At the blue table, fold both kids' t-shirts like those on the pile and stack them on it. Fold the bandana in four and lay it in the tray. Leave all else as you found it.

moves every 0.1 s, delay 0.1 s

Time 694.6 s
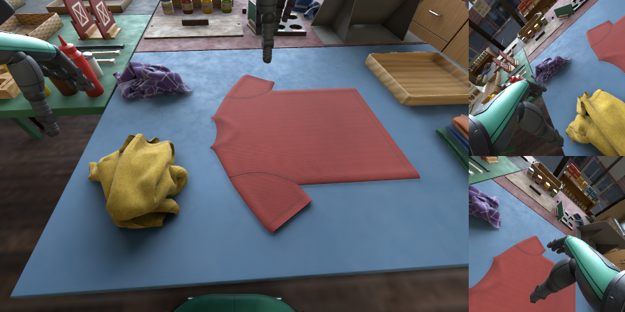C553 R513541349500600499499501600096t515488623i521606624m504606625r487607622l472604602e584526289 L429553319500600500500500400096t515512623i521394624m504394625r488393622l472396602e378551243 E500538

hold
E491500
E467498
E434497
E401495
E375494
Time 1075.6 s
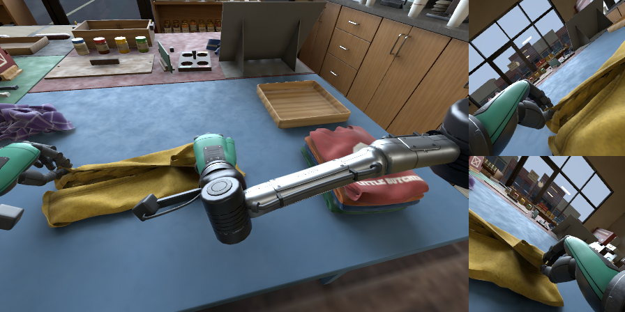C545 R485583326489586549482450584000t516541623i522555626m505553625r487548622l472550610e578537295 L405585322500584555499555416000t516460623i521447625m504447624r487452622l472449609e374533200 E494530

R501502498494500499500t501510497i499492497m500498499r500502500l500502500e500496500 L502501493492500500500t501491497i499506497m500502499r500497500l500498500
R500501497494500499500t500501500i499498499m500502500r500507500l498507500 L502500494493500500500t500499500i499500499m500497500r500492500l500495500
R500500496493500499500t499493501i499504500m499507500r500509500l499511500 L502501494493500500500t500506502i500494500m500493501r500492500l500489500
R501500495493500498500t499495501i499501500m499504500l501506500 L502501493493500500500t500506502r500492500l500492500
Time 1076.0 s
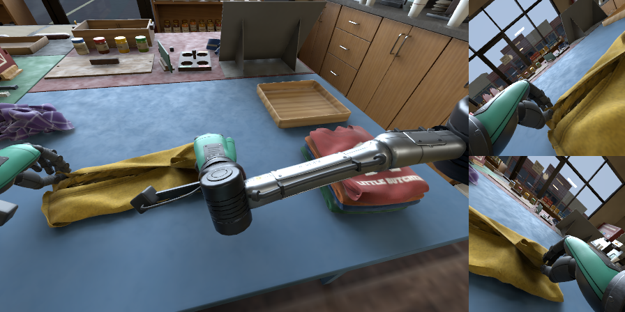C545 R486584324491591541481458589000t516541624i521556626m504554625r487552621l471554610e579536295 L406586319501589545499545411000t515460623i521445625m504446625r487448622l472446609e374532199 E494530

R502499493493499498500t499489500i500507499m500508500r500508500l501508500 L502499492492501501500t500510501i500491500m500492500r500492500l500492500
R502498491492499498500t500497500i500502499m500502500r500504500l501503500 L502498490492502501500t500504500i500497500m500498500r500495500
R502496490492498498500t500493500i500507500m500506500r500508500l500507500 L501496488492502500500t500507500i500494500m500494500r500492500l500492500
R502496489492496498500t500498500i500502500m500502500r500504500l500503500 L500496487492503500500t500502500i500498500m500498500r500496500l500496500
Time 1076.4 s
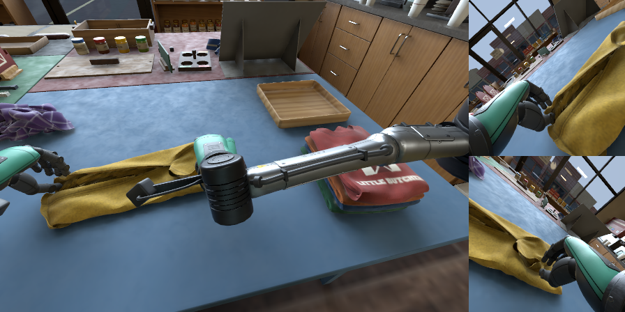C545 R486584321493595531479469593013t515533624i521560625m504561625r487560621l472562610e580535295 L407586315501594535497535406015t515468624i521438625m504438625r487439622l472437609e374530198 E494530

R502495488492495498500t500493500i500507500m500507500r500508500l500508500 L499495489492504501500t500506500i500494500m500494500r500493500l500493500
R501494489493494498500t500498500i500502500m500502500r500502500l500502500 L499494492492505501500t500502500i500498500m500498500r500498500l500498500
R498490490493493498500t500493500i500507500m500507500r500506500l500507500e505490498 L497491496492506501500t500506500i500494500m500494500r500494500l500494500
R496489491493492498500e504489498 L496490498493507500500
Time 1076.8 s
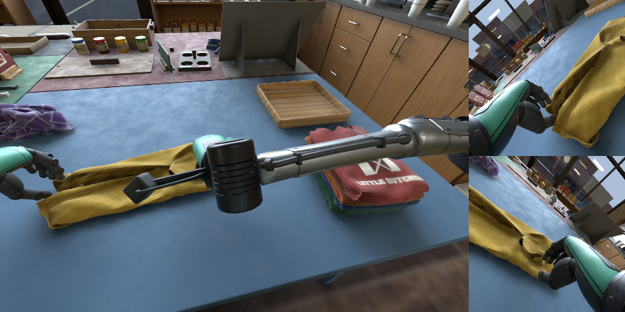C545 R487582316494598520471479593023t515528624i521566625m504566625r487567621l472568610e583534294 L406584310502597524491524403024t515473624i521433625m504433625r487433622l472431609e375528196 E494530

R496492495496494499500m500504500r500504500 L498493499496505500500
R499497498
hold
hold
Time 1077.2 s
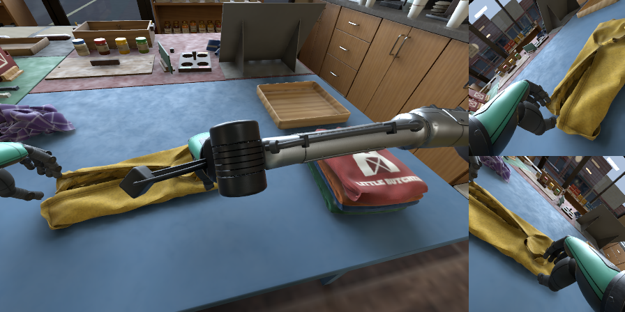C545 R486579314494599514464484592032t515523624i521570625m504571625r487571622l472573610e584531294 L406582310503598519486519403032t515477624i521429625m504429625r487429622l472427609e375528197 E494530

R493492496497495499500t500498500i500502500m500502500r500502500l500502500 L496493499497505501500t500502500i500498500m500498500r500498500l501498500
R486484492495489498500t500497500i500503500m500503500r500503500l500503500 L492486499495510501500t500503500i500497500m500497500r500497500
R481482491495486497500t500497500i500503500m500504500r500504500l500504500 L492485499494512501500t500504500i500497500m500497500r500497500l500497500
R480484491496485497500i500502500 L493487500495513501500i500498500m500498500
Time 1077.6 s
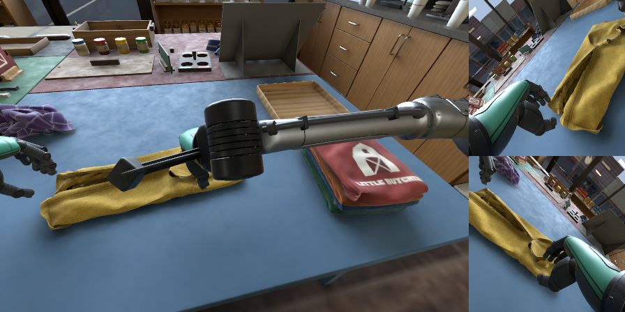C545 R482575312495599509454489588037t514521624i521573625m504573625r487573622l472575610e582530294 L403578310503599514477514404036t515479624i521427625m504427625r487427622l473425609e375528198 E494530

R478487493496485498500t501497500i500503500m500502500r500503500l500503500 L494489501495514501500t500503500i500498500m500497500r500498500l500497500
R476490494497484499500m500502500 L495492502496514501500i500497500r500497500l500497500
R471491494498482499500t500497500i500503500m500502500r500502500l500502500e482494505 L495494505496515502500t500503500m500497500
R468492493498481498500t500497500m500502500r500502500l500502499 L494494507497517502500i500498500m500498500r500497500l500498500
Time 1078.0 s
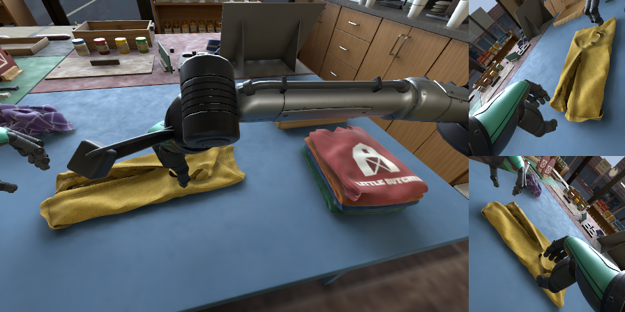C545 R472570308497600503435495576042t515518624i521576625m504576625r487576622l472578610e577527296 L401574310503600507457507410043t515482624i521424625m504424625r487424622l472422609e374529202 E494530

R466493493498480498500i500502500m500502500r500502500 L494494509497518502500t500502500i500498500m500498500l500498500
R466493493499481499500t500498500i500502500m500502500r500502500l500502500 L495495510497517502500t500502500i500498500m500498500r500498500l500498500
R468493494499482499500m500502500r500502500 L496496509498515501500
R471495495499484499500t500498500l500502500 L496496508499514501500t500502500i500499500r500499500l500499500
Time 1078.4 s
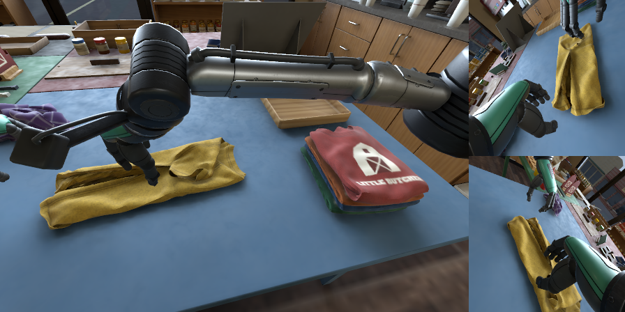C545 R458567305499600501416499554047t515516624i521578625m504578625r487579622l472581609e566526298 L399572313501600502436502423048t515484624i521422625m504422625r487421622l472419609e373532212 E494530

R477497495499487500500t500499500i500501500 L497497507499511501500i500499500l500499500
R483498496500491500500 L498498506499508501500
R491498498
R497499499500499501500 L500499501500502501500
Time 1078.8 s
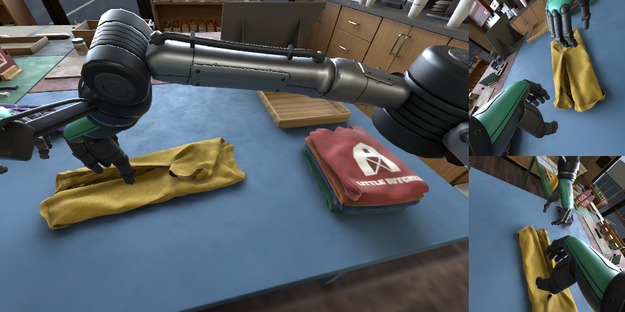C545 R449566303501600500408501539049t515515624i521579625m504579625r487580622l472582609e557526299 L398571316500600500425500434050t515486624i521421625m504421625r487421622l472418609e373534219 E494530

hold
L501500499500500500500
L500500499
hold
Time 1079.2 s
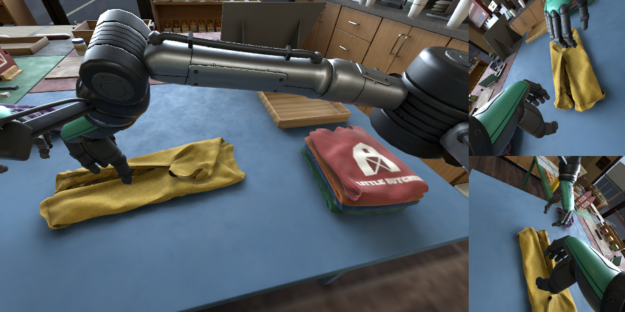C545 R449566303500600500408500539049t515515624i521579625m504579625r487580622l472582609e556527299 L398571316500600500425500434050t515486624i521421625m504421625r487421622l472418609e373534220 E494530

hold
L499499499
hold
L500500500
hold
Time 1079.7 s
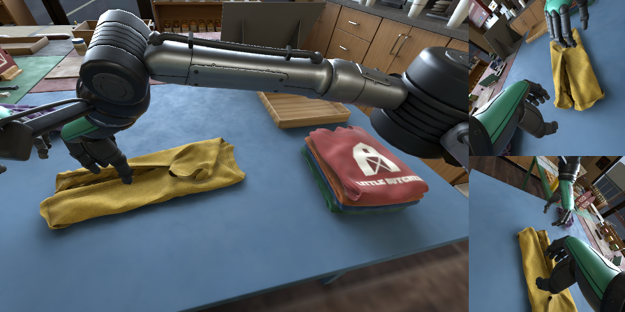C545 R449566303500600500408500539049t515515624i521579625m504579625r487580622l472582609e556527299 L397571316500600500425500434050t515486624i521421625m504421625r487421622l472418609e373534220 E494530

hold
R494500499500496500500t500499500i500501500m500501500r500501500 L501500501501502499500t500501500i500499500m500499500r500499500l500499500
R488501497500493499500t500498500i500502500m500502500r500502500l500502500 L503500502501504499500t500502500i500498500m500497500r500497500l500498500
R482503496500491499500e483500500 L504501503501506498500
R479505495500489499500t500497500i500502500m500502500r500502500 L504503504502508497500t500502500i500498500l500498500
